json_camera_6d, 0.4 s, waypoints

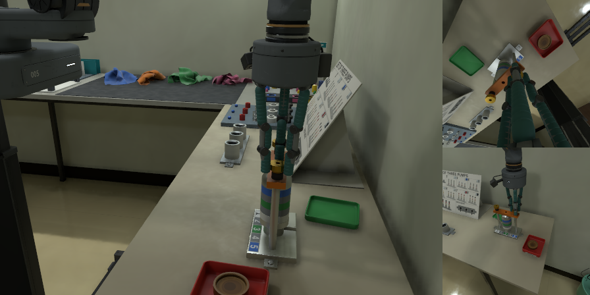R 95 26 627, -1 93 36, -24 35 -91, 27. Base. Camera 429, 1 -93 -36
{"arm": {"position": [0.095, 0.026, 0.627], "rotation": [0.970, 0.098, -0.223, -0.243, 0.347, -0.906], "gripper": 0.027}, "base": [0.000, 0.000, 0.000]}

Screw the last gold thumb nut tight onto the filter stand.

{"arm": {"position": [0.096, 0.027, 0.626], "rotation": [0.333, 0.347, -0.877, -0.943, 0.107, -0.316], "gripper": 0.018}, "base": [0.000, 0.000, 0.000]}
